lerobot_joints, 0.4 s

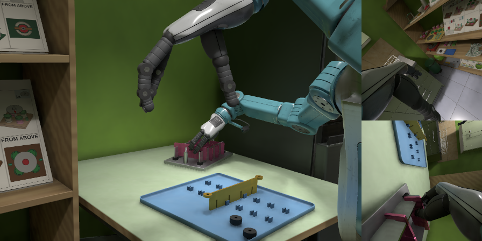R joints -34 52 74 62 111 -78 -121, 247 -749 59, 45 -38 -81, 72 69 8, 0, tips 15 40 125, 22 54 125, 4 55 125. L joints 110 6 -57 90 57 -115 67, 542 5 338, -1 0 -100, -100 0 1, 96, tips 15 12 123, 21 -106 124, 4 -106 125. Torso joints 190. Base. Camera 708 470 400, -31 -93 -18, -95 31 3
{"right_j1.pos": -34.2, "right_j2.pos": 52.4, "right_j3.pos": 73.8, "right_j4.pos": 61.7, "right_j5.pos": 110.5, "right_j6.pos": -77.8, "right_j7.pos": -121.5, "right_grip.pos": 0, "right_thumb_x.pos": 14.9, "right_thumb_y.pos": 40.2, "right_thumb_z.pos": 124.6, "right_index_x.pos": 22.0, "right_index_y.pos": 53.9, "right_index_z.pos": 125.1, "right_middle_x.pos": 4.1, "right_middle_y.pos": 55.1, "right_middle_z.pos": 125.2, "left_j1.pos": 110.5, "left_j2.pos": 6.3, "left_j3.pos": -57.3, "left_j4.pos": 90.2, "left_j5.pos": 56.8, "left_j6.pos": -115.3, "left_j7.pos": 67.4, "left_grip.pos": 100, "left_thumb_x.pos": 15.2, "left_thumb_y.pos": 12.0, "left_thumb_z.pos": 123.1, "left_index_x.pos": 21.2, "left_index_y.pos": -105.7, "left_index_z.pos": 124.2, "left_middle_x.pos": 4.1, "left_middle_y.pos": -106.2, "left_middle_z.pos": 125.3, "t1.pos": 190.2, "forward.pos": 0.0, "left.pos": 0.0, "turn_left.pos": 0.0}

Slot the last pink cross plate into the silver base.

{"right_j1.pos": -32.9, "right_j2.pos": 52.2, "right_j3.pos": 72.4, "right_j4.pos": 60.3, "right_j5.pos": 110.7, "right_j6.pos": -77.7, "right_j7.pos": -122.6, "right_grip.pos": 0, "right_thumb_x.pos": 15.5, "right_thumb_y.pos": 52.9, "right_thumb_z.pos": 120.3, "right_index_x.pos": 20.8, "right_index_y.pos": 44.8, "right_index_z.pos": 121.5, "right_middle_x.pos": 4.3, "right_middle_y.pos": 50.9, "right_middle_z.pos": 123.0, "left_j1.pos": 110.5, "left_j2.pos": 6.2, "left_j3.pos": -57.3, "left_j4.pos": 90.2, "left_j5.pos": 56.8, "left_j6.pos": -115.3, "left_j7.pos": 67.4, "left_grip.pos": 100, "left_thumb_x.pos": 15.2, "left_thumb_y.pos": 12.0, "left_thumb_z.pos": 123.1, "left_index_x.pos": 21.2, "left_index_y.pos": -105.7, "left_index_z.pos": 124.2, "left_middle_x.pos": 4.1, "left_middle_y.pos": -106.2, "left_middle_z.pos": 125.3, "t1.pos": 190.2, "forward.pos": -0.1, "left.pos": 0.0, "turn_left.pos": 0.0}
